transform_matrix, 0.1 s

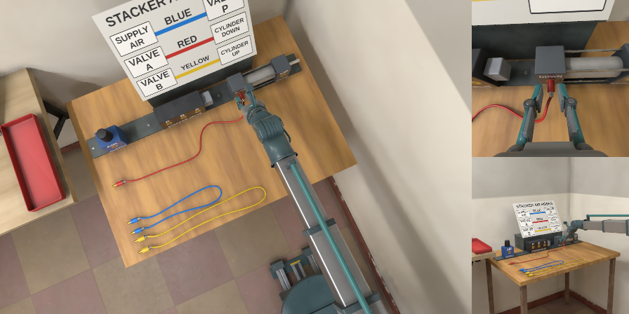R 1016 -1 74, 72 1 -69, 1 -100 0, 27. Base. Camera 693 171 1090, 14 -6 -99, -41 -91 0
matrix: 0.693 0.008 0.721 1.016 0.005 -1.000 0.006 -0.001 0.721 0.000 -0.693 0.074; gripper: 0.027
base: 0.000 0.000 0.000

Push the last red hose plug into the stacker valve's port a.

matrix: 0.688 0.128 0.715 0.988 0.088 -0.992 0.092 0.014 0.721 0.000 -0.693 0.103
